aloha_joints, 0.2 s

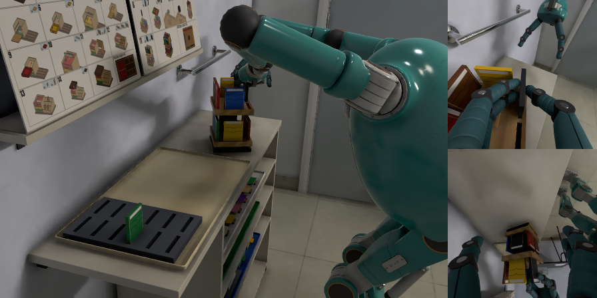R joints 100 59 -55 55 116 -96 -172, 619 -221 173, -14 55 -82, -97 -23 1, 126, tips 0 -75 146, 12 74 147, -12 74 147. L joints 136 62 -108 123 -145 28 -7, 539 -34 213, 54 -65 -54, -77 -64 0, 7, tips 0 12 146, 12 -11 147, -12 -12 147. Torso joints 385. Base. Camera -140 1273 611, 46 -79 -40, -86 -51 3
[2.380, 1.087, -1.893, 2.148, -2.526, 0.485, -0.118, 0.05, 0.000, 0.012, 0.146, 0.012, -0.011, 0.147, -0.012, -0.012, 0.147, 1.754, 1.036, -0.966, 0.953, 2.029, -1.670, -3.002, 1.00, 0.000, -0.075, 0.146, 0.012, 0.074, 0.147, -0.012, 0.074, 0.147, 0.385, 0.000, 0.000, 0.000]

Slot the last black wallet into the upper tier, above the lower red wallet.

[2.381, 1.087, -1.893, 2.149, -2.526, 0.486, -0.118, 0.11, 0.000, 0.017, 0.145, 0.012, -0.016, 0.146, -0.012, -0.017, 0.146, 1.754, 1.037, -0.966, 0.954, 2.029, -1.670, -3.002, 1.00, 0.000, -0.075, 0.146, 0.012, 0.074, 0.147, -0.012, 0.074, 0.147, 0.385, 0.000, 0.000, 0.000]
